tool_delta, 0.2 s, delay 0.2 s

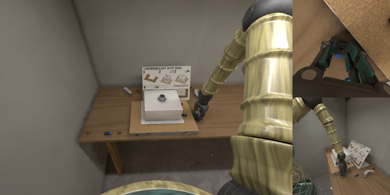R 396 746 624, 8 100 6, -55 -1 83, 33. Base. Head -19 41. Camera 1609, 0 66 75, 100 0 0

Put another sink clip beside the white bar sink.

R499500500500500500469 B500500500
